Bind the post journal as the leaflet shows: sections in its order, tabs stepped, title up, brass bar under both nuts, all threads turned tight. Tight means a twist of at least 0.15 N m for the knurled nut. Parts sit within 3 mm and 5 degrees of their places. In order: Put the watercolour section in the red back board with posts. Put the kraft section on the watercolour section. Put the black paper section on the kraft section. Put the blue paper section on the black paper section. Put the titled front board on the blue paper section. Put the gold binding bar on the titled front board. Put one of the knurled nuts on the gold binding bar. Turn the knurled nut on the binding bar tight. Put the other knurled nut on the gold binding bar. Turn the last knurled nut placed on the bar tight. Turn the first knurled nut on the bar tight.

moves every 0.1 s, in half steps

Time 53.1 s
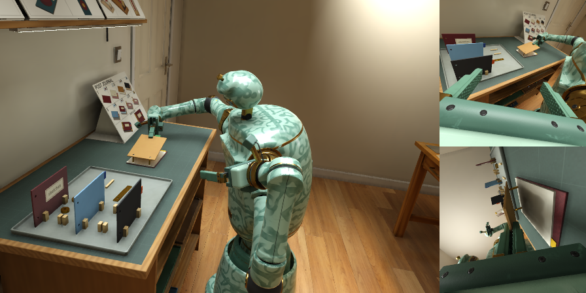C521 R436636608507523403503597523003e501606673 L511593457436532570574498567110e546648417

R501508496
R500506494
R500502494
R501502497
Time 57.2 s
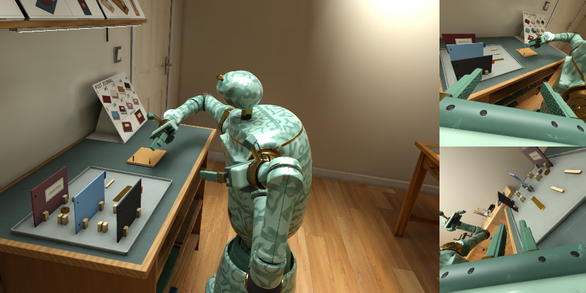C521 R452622550487521403426563523025e489601668 L511593457436532570574498568110e546648416

R502498392498498539500
R502498392498498539500e393476414
R502498392496498537500e400482403
R503500391496498537500e408484396
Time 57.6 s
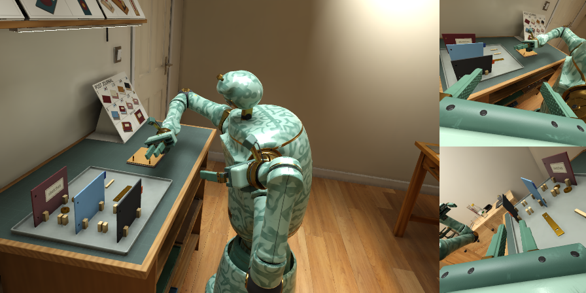C521 R453622526484514402411540520025e466596650 L511593457436532570574498568110e546648417

R503498391498496537500
R503498391498494537500
R505502395496494537500
R502516406495496535500
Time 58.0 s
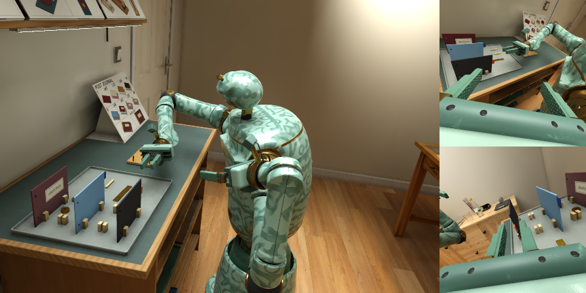C521 R454621503486507401402514515025e452594625 L511594457436532570574498568110e546648416

R502526423498496532500
R502518455498498520500
hold
R500502500501500502500
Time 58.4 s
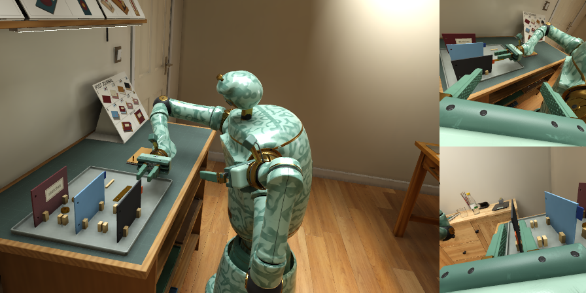C521 R454625493487503401401500513025e448598614 L511594457437532570574498567110e546648416

hold
hold
hold
hold
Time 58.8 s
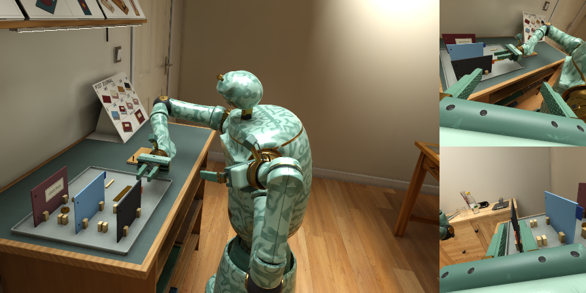C521 R454625493487504401401500513025e448598614 L511594457437532570574498567110e546648416

R497518486e496510482
R495536474e494526468
R494540470498502501500e492534465
R494534470e495532466
